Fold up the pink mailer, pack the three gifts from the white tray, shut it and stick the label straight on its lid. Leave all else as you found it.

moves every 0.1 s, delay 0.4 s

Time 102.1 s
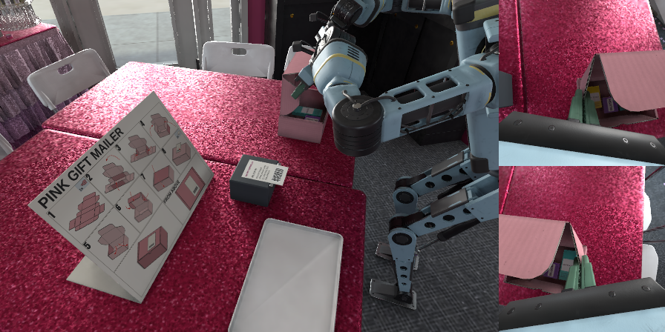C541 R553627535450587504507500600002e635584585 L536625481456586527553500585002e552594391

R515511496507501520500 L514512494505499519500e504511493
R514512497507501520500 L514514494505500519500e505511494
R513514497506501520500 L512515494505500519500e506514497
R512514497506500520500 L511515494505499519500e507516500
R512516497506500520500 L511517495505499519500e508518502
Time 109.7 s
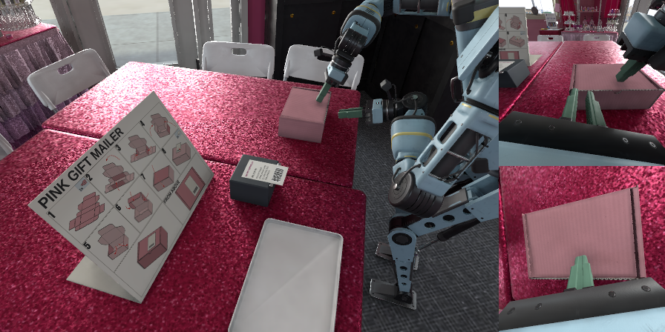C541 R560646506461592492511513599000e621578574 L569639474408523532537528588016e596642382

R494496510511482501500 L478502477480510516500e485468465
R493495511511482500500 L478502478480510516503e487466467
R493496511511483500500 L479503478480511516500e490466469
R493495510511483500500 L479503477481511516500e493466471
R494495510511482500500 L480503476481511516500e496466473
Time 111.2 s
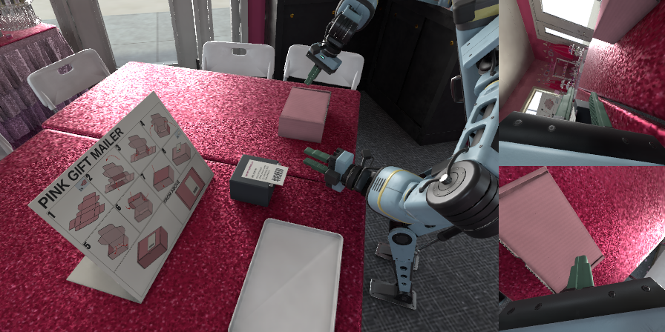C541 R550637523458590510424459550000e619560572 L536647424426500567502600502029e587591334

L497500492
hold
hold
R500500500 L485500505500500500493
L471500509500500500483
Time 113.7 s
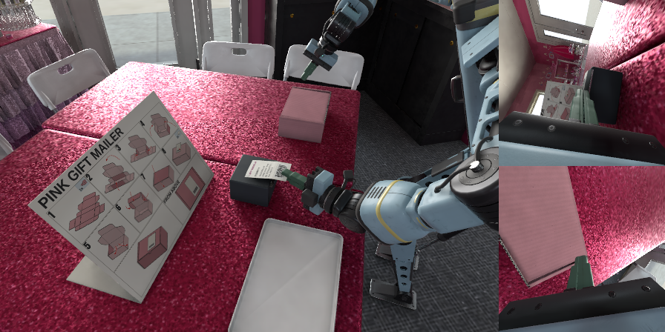C541 R547635527455588514416453526000e620557572 L522640412427500568500600500000e589582331

L526501549
L526500549
L527500548
L526500548
L526501548500499500500e485537532
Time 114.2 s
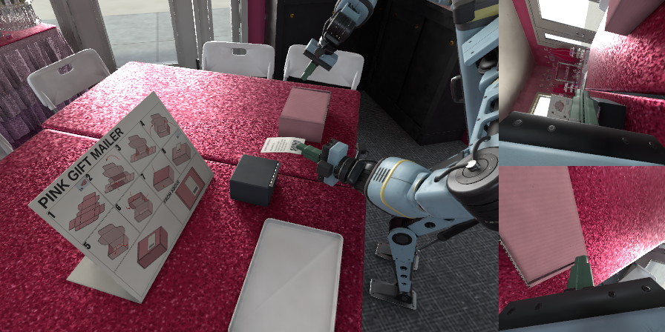C541 R547635527455588514415453526000e620557572 L534634433427500568500600500000e586588334

L526501549e485538537
L526500549e488538540
L522500550e491538543
L516500551e492535547
L509500553e493530551
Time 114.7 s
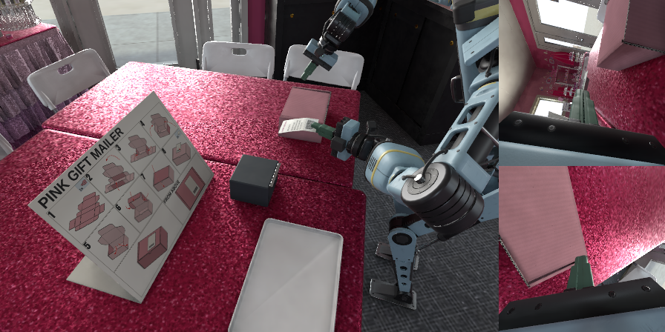C541 R547635527455588514416453526000e620557572 L550634461426500567500600500000e578607349

L504501554e494524553
L502501554501500500500e495520554
L502502553e498517552
L501503546e501513546
L501505537e502509537
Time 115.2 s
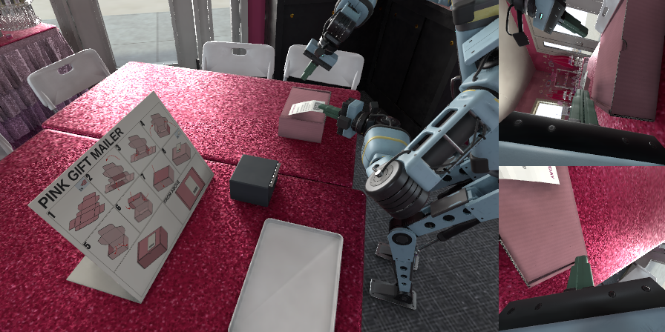C541 R547635527455588514416453526000e620557572 L556634486426500567500600500000e574624375

L501505520e502504521
L501502506
hold
hold
R493503491 L502503498499499496500
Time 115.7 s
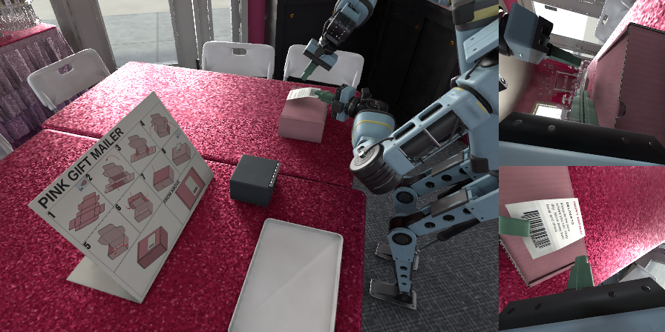C541 R547635527455588514416453526000e620557572 L557636508426500567500600500000e574631397

R487506481e485502482 L504505497498499493500
R485509476 L506508496498500493500
R487510476 L505510497498500494500
R492514477 L507511498498500495500
R497515480 L507509499499500496500
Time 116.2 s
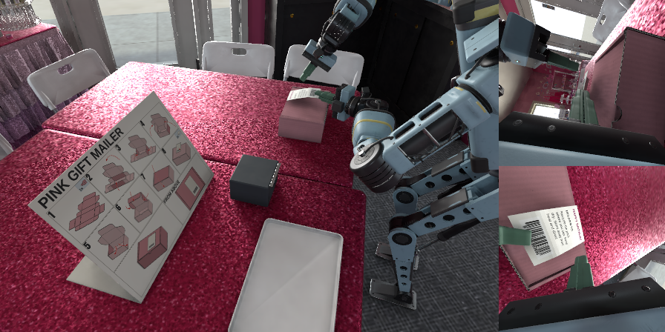C541 R544637522455588514415453526000e616558568 L558637507426506567506600499000e575631396

R500511488 L504506499
L501501500500500499500
L500500500
R500500500
R500501499
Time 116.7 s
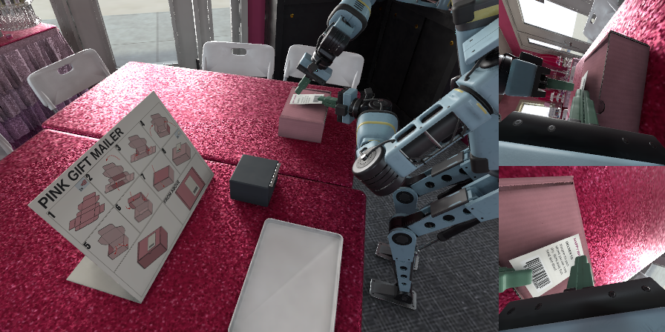C541 R541643512455588514415453526000e610563559 L561642506426512567513599496000e577632395

R500506500
R500511500
R500513500
R500511500
R500509500
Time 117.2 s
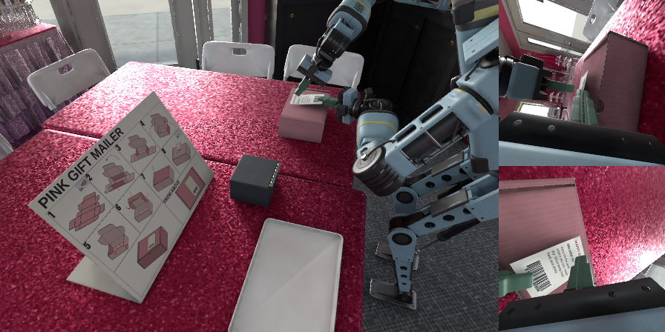C541 R541644512455588514416453526000e610564559 L561642506426512567513599496000e577632395

R500509501 L500500500500500500510
R500509501
hold
hold
L500500500
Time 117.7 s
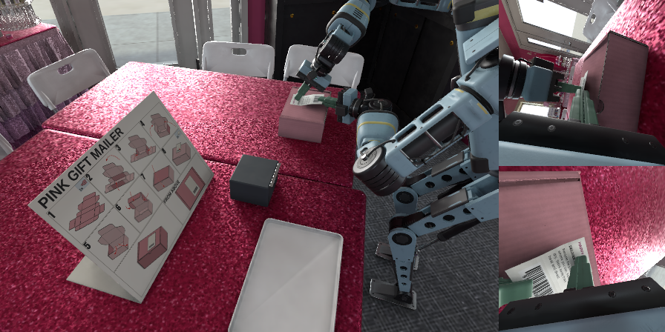C541 R541648512454588514416452526000e609567559 L561641506426512567513599496010e577632395

L502499500
L506498498
L518498495
L529499492e509507499
L531503492
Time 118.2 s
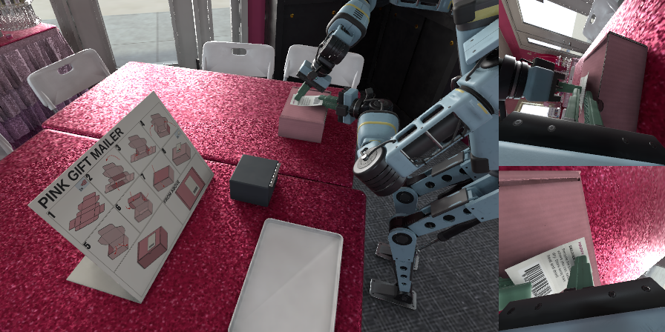C541 R541648512454588514416452526000e609567559 L561641506426512567513599496010e577633395

L524510493500500501490
L512519496501501504500
L499523500502501507500
L488518503
R501508500 L483509505
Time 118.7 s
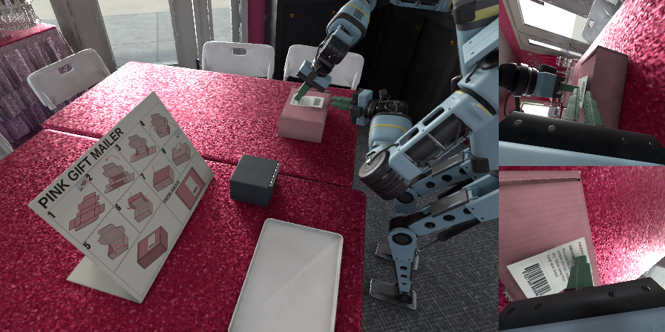C541 R541648512454588514416452526000e609567559 L575644502426512567513599497002e582636394

R508508498499500497500 L487503503
R516509496498500495500e501499502
R523510494498500493500 Le497498502
R527510492498500491500
R527510491497499491500 L497500501
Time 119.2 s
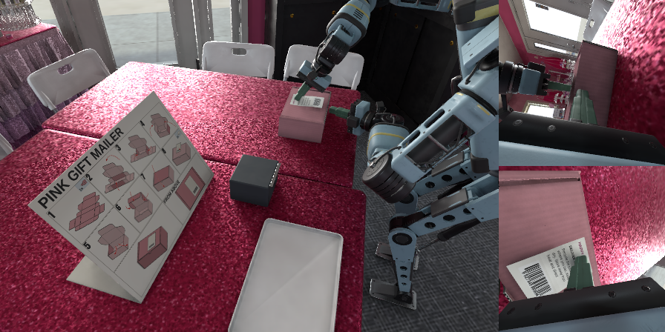C541 R541648512454588514416452526000e609567559 L570650503426506567507600498000e583637394

R527510491497499491500
R529511491497500491500
R528510492498500491500
R525509493498500492500
R523509493498500492500
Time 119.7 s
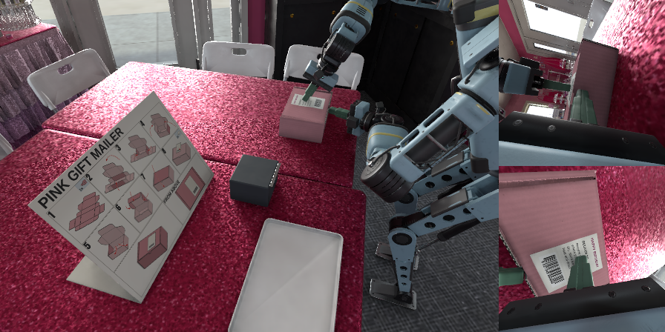C541 R551649509464593510412462527000e611565561 L571650503426506567507600498000e582637394

R517508496
R509508498
hold
hold
R503505500 L498500501
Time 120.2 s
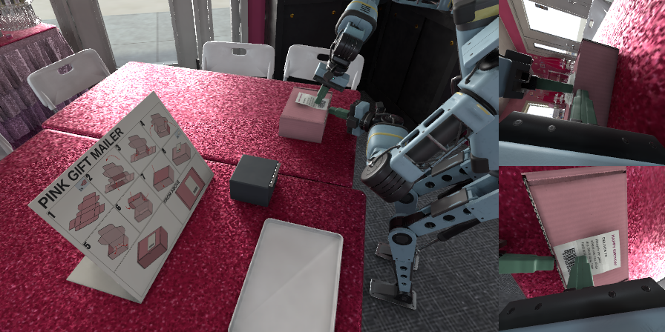C541 R560649506471595509409470528000e611565562 L571650503426506567507600498000e582637394

R501503500 L500500501
R497503502
R492503503
R488503504e498500497 L499500500
R489503504e498499497
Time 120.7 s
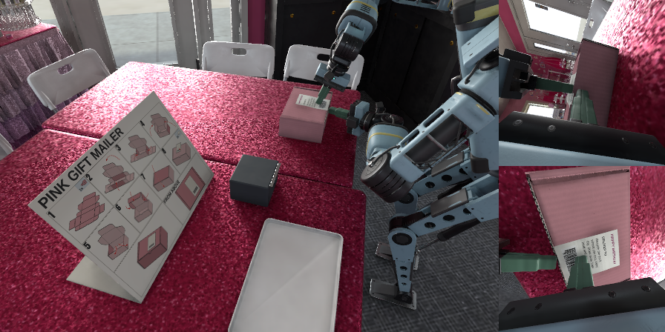C541 R560649506473596508408471528000e611565562 L571650503426506567507600498000e582637394

R493503503
R496502502
hold
hold
hold
